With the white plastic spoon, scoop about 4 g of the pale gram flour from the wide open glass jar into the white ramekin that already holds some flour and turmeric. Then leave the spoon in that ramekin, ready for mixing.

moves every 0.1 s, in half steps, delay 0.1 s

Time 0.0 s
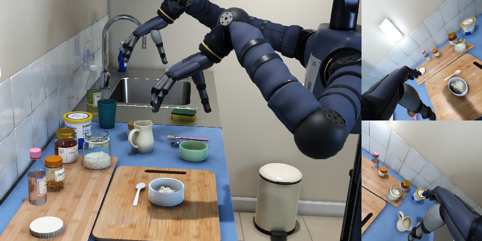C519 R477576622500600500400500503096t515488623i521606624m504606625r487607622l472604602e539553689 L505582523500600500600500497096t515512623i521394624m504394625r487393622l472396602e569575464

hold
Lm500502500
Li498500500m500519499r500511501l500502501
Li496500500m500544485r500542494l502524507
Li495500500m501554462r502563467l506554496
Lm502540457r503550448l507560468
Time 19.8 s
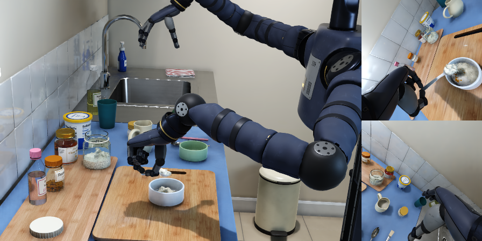C519 R485571664500600500400500503096t515488623i521606624m504606625r487607622l472604602e562556715 L483627523483597485579504439000t518465607i519445608m506455563r490457557l478458551e573592467

L502496503492500506500
L504494507483500511500
L507492510477500513500
L507490514472500516500
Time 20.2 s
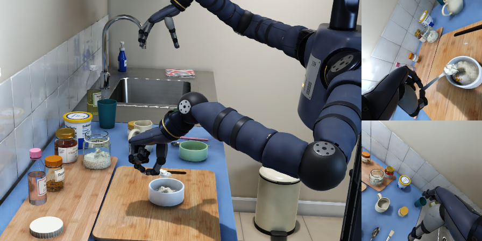C519 R486571664500600500400500503096t515488623i521606624m504606625r487607622l472604602e562556715 L484626523477595477579504438000t518465607i519445608m506455563r490457557l478458551e572592467

L509488518469500518500
L512488518469500518500
L511486519469500518500
L512486521467500520500
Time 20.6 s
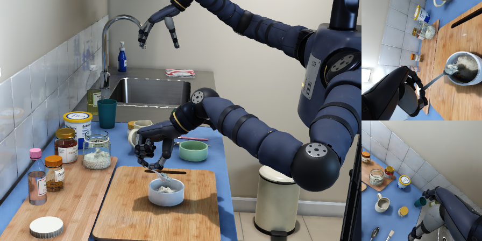C519 R486571664500600500400500503096t515488623i521606624m504606625r487607622l472604602e562556715 L485623526465583456578500438000t518465607i519445608m506455563r490457557l478458551e569595470

L513484523467500520500
L516484523469500518500
L517486525469500518500
L515488526469500518500t500496498
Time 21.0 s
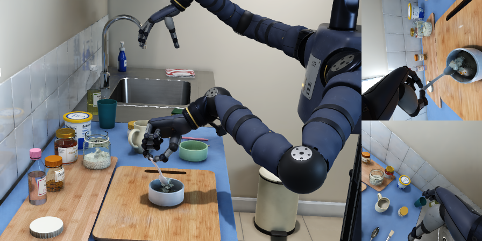C519 R486571664500600500400500503096t515488623i521606624m504606625r487607622l472604602e562556715 L488619531454564439578497438000t518465607i519445608m506455563r490457557l478458551e564599475

L508486526472500516500m500501501l501501501
L499480527479500512500
L482468531487502506500
L464456539
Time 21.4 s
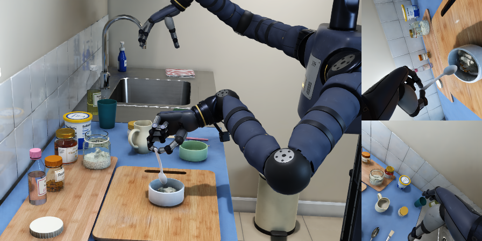C519 R486571664500600500400500503096t515488623i521606624m504606625r487607622l472604602e562556715 L489615536448547429579494439000t518465607i519445608m507456564r490457557l478459552e557602483

L446452548502502499500e441484552
L435452558t500495498m500499499r499500499l500499499e436480560
L431458563502504499500e441480566
L431464566502504499500t500496498m500500501r500500501l500500501
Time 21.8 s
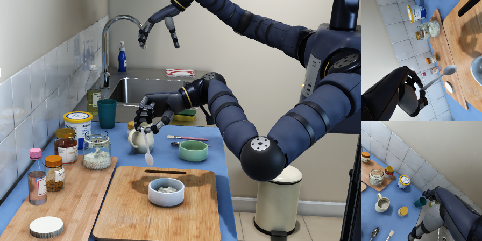C519 R486571664500600500400500503096t515488623i521606624m504606625r487607622l472604602e562556715 L476604548447547429578494437000t518465607i519445608m507455563r490457556l478458551e544598496

L429470567503504498500
L425478567
L423490569503504501500
L424500570503506501500
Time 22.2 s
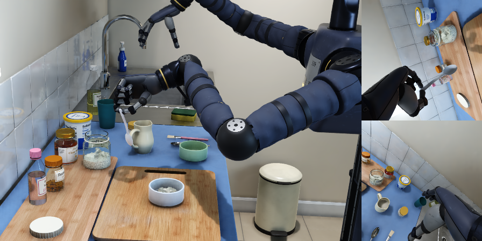C519 R486571664500600500400500503096t515488623i521606624m504606625r487607622l472604602e562556715 L458598565446549431576494436000t518465607i519445608m507456565r490457558l478459553e534594513

L424502570503506498500
L425502567
L430504564503504501500
L438506558503506501500
